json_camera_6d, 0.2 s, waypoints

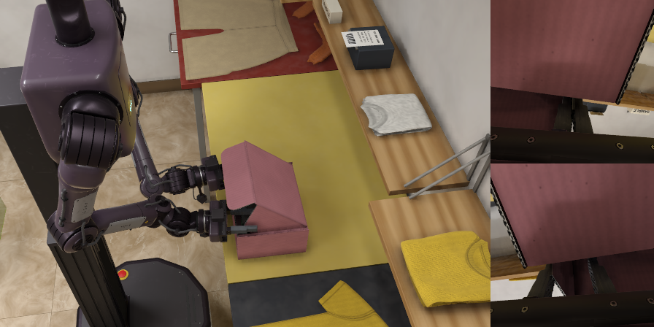R 21 158 1513, 100 -3 -2, -2 -83 55, 43. L -5 8 1646, 96 -22 14, -25 -63 74, 3. Base. Camera 1397, -1 -66 -75
{"right": {"position": [0.021, 0.158, 1.513], "rotation": [0.034, 0.553, 0.832, -0.016, -0.832, 0.554], "gripper": 0.043}, "left": {"position": [-0.005, 0.008, 1.646], "rotation": [0.073, 0.745, 0.663, -0.252, -0.629, 0.735], "gripper": 0.003}, "base": [0.000, 0.000, 0.000]}

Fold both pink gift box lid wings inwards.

{"right": {"position": [0.022, 0.158, 1.513], "rotation": [0.033, 0.553, 0.833, -0.016, -0.833, 0.554], "gripper": 0.050}, "left": {"position": [-0.004, 0.008, 1.646], "rotation": [0.071, 0.743, 0.665, -0.254, -0.631, 0.732], "gripper": 0.005}, "base": [0.000, 0.000, 0.000]}
